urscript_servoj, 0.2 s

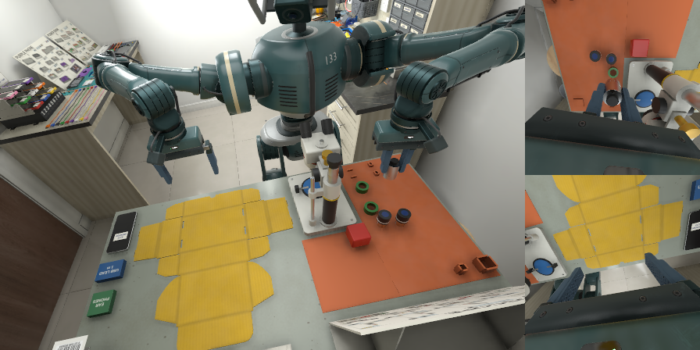R joints 1 109 16 123 -65 93 -144, 320 -358 246, 0 0 -100, 0 -100 0, 110. L joints 111 38 -97 111 -73 89 59, 406 123 214, 2 0 -100, -22 -98 0, 28. Torso joints 402. Base. Camera 775 -187 667, -69 0 -73, 15 98 -14
servoj([0.0139, 1.9022, 0.2742, 2.1483, -1.1365, 1.6188, -2.5100]) # right
rq_move(0) # right
servoj([1.9442, 0.6578, -1.6942, 1.9325, -1.2750, 1.5594, 1.0333]) # left
rq_move(190) # left
set_torso([0.402])
set_base([0.000, 0.000, 0.0000])

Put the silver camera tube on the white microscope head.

servoj([0.0145, 1.8986, 0.2709, 2.1510, -1.1412, 1.6174, -2.5089]) # right
servoj([2.0520, 0.6083, -1.6634, 2.0194, -1.1481, 1.5644, 1.5271]) # left
rq_move(252) # left
set_torso([0.403])
